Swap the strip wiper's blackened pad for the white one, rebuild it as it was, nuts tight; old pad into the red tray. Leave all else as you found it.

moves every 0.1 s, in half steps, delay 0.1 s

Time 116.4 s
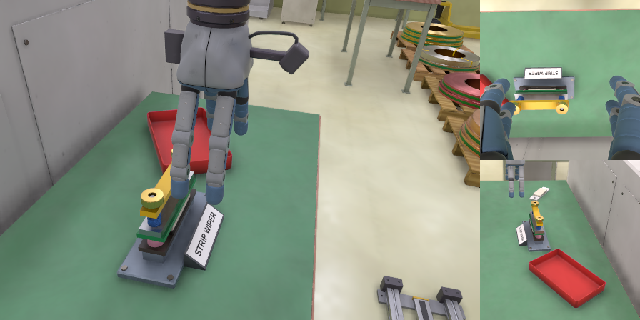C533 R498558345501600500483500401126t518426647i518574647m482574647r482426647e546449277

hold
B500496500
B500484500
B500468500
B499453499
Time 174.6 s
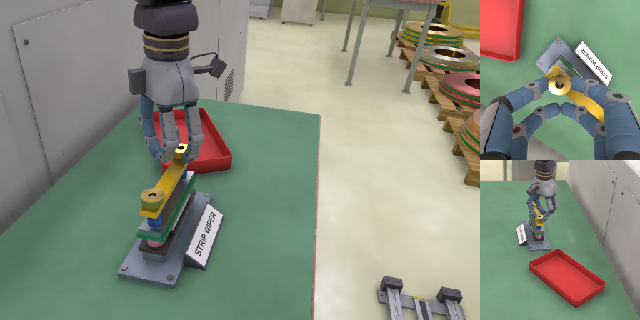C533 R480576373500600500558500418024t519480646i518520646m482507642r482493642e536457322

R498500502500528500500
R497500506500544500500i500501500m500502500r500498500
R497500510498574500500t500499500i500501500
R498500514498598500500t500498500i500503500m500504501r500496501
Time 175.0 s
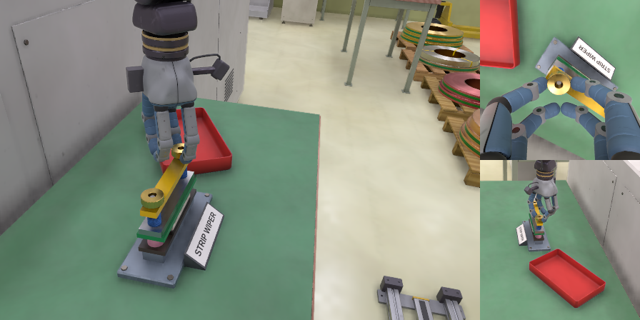C533 R479576374500600501542501409028t519478647i518521646m482508642r482492642e536457322

R500500518498612498500t500493499i500507500m500511502r500489502
R502500518498616498500m500515503r500485503
R506502517500618500500t500496500i500504500m500514503r500486503
R510500515500616500500t500500501m500510503r500490503
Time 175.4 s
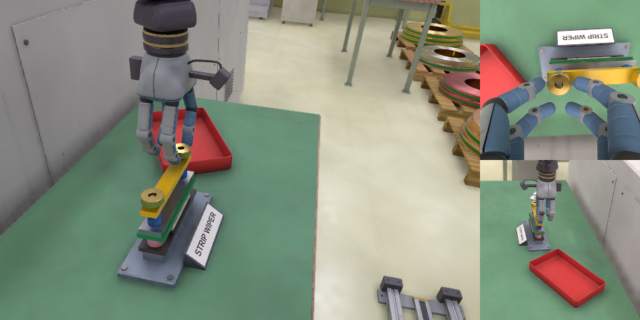C533 R479576378500600500460500408040t519471646i518528646m482520644r482481644e535458325

R514500513500616500500r500494502
R515500510498616500500m500503501
R517500506498616500500
R516500502498616500500
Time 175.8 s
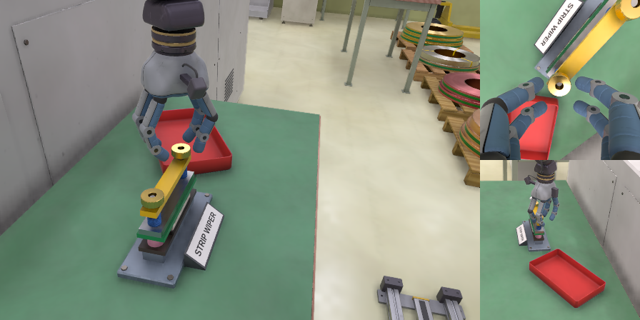C533 R482576380500600500406500466040t519472647i518528646m482527646r482473646e537458326

R518500500500616498500r500499500
R518500496500616498500
R515500492498616500500
R513500490498616500500
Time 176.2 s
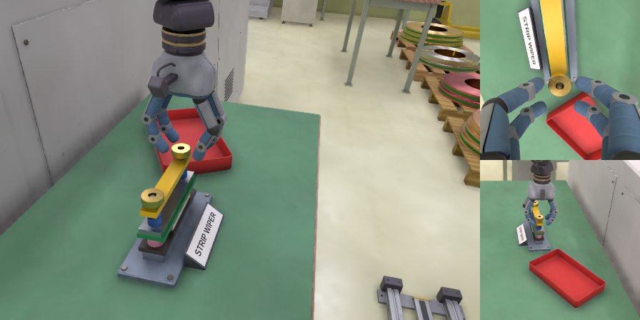C533 R485576380500600500411500545040t519472647i518528646m482527646r482472646e539457325

R511500489500616500500
R508500485500616500500
R506500481500618500500
R502502484498618500500
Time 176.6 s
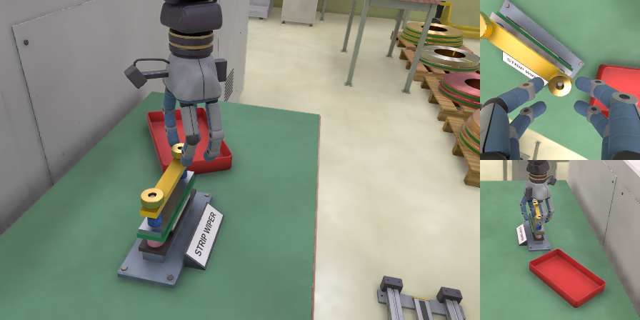C533 R487576377500600500462500593040t519472647i518528646m482527646r482472646e540456323

R498500482498616500500
R496500482498616500500
R492500485500616500500
R490500487500608498500
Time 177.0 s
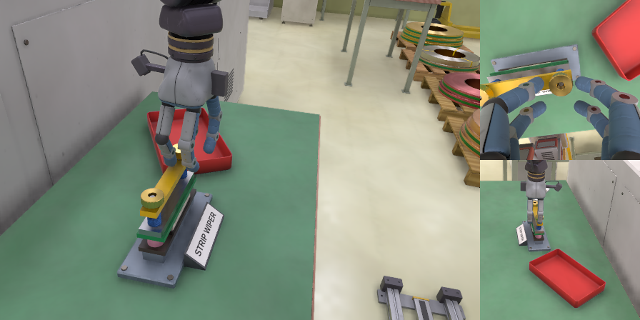C533 R487576373500600500551500586040t519472647i518528646m482527646r482472646e540455321

R491500493498570500500
R496500496498530500500
hold
hold
